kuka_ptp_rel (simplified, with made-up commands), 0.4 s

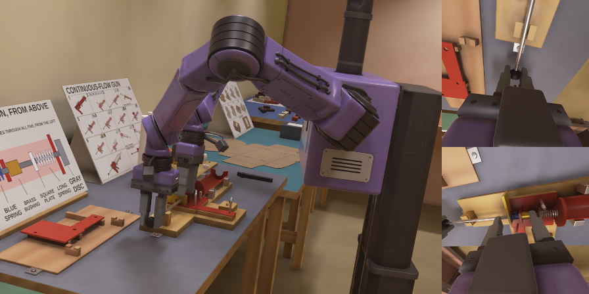R joints 113 26 56 115 -63 -62 108, 413 -36 65, 3 13 -99, -19 -97 -14, 60. L joints 123 33 37 113 -57 -60 -24, 453 174 46, 1 1 -100, -98 18 0, 23. Torso joints 769. Base. Camera 228 1367 492, 7 -98 -21, -99 -10 12

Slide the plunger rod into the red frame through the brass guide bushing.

R: GRIP(59.7)
L: PTP_REL {A1 -0.42, A2 -1.76, A3 0.90, A4 -0.04, A5 0.20, A6 0.24, A7 1.62}
L: GRIP(0.1)
